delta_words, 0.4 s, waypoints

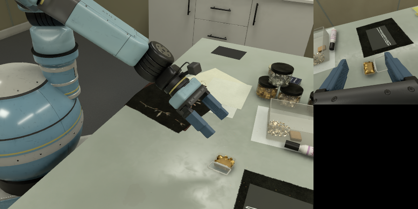R 154 449 600, 71 54 -45, -53 0 -85, 80. Camera 582, 0 55 84, 100 -1 0

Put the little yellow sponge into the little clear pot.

done
